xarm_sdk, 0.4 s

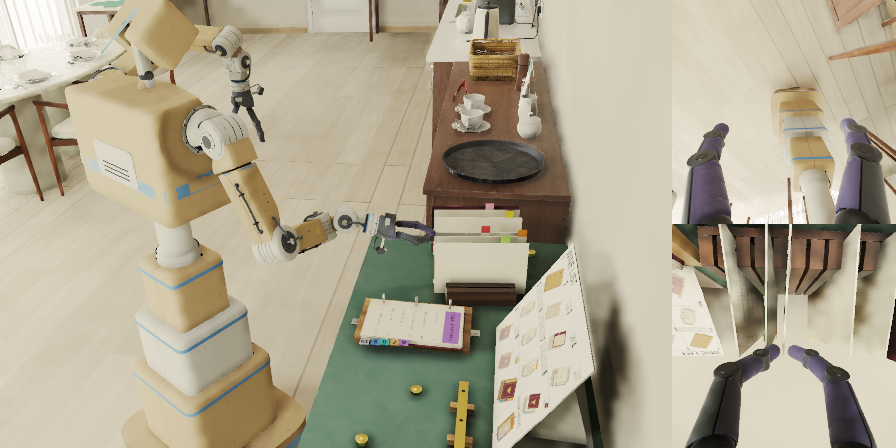R 427 -593 151, 59 -78 -21, 80 60 1, 8, tips 0 -12 146, 0 12 147. L 394 111 304, 0 0 -100, 0 -100 0, 126, tips 0 75 146, 0 -74 147. Base. Camera -790 -1430 1007, 63 61 -48, 68 -73 -6
right.set_servo_cartesian([426.7, -593.5, 150.9, 176.1, 78.0, 122.8])
right.set_gripper_position(53)
right.move_thumb(0.0, -12.4, 146.0)
right.move_index(0.0, 12.0, 146.8)
left.set_servo_cartesian([394.2, 110.7, 303.8, -179.9, 0.1, 0.0])
left.set_gripper_position(850)
left.move_thumb(0.0, 74.6, 146.0)
left.move_index(0.0, -74.1, 146.5)
base.move(0.0, 0.0, 0.0)

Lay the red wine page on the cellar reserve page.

right.set_servo_cartesian([432.6, -602.4, 151.2, 176.0, 78.2, 122.7])
right.set_gripper_position(50)
right.move_thumb(0.0, -12.6, 146.0)
right.move_index(0.0, 12.1, 146.7)
left.set_servo_cartesian([394.1, 110.9, 303.9, -179.9, 0.1, 0.0])
base.move(-0.1, 0.1, 0.0)
